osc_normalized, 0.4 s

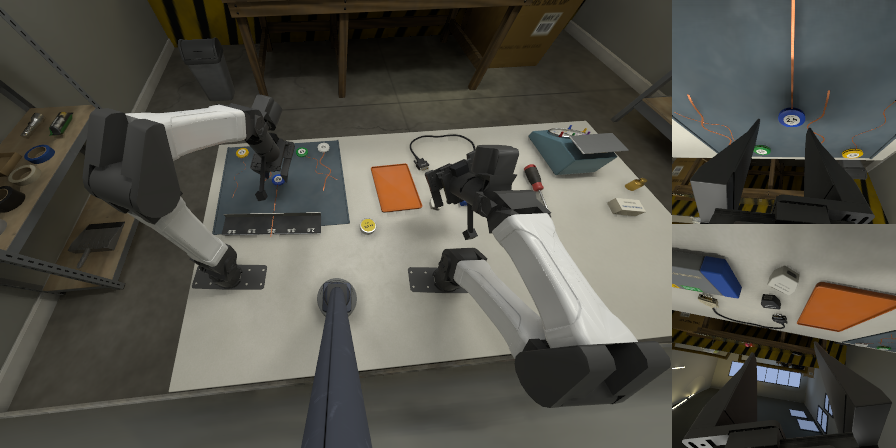R 288 -305 113, 80 4 -60, -30 90 -33, 75. L 365 199 55, 35 -6 -94, 20 98 1, 60. Camera -96 1 624, 46 1 -89, 2 -100 0

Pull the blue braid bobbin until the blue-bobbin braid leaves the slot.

[0.000, 0.000, 0.000, 0.000, 0.000, 0.000, -1.00, 0.030, -0.001, -0.042, 0.011, 0.006, -0.021, -0.60]
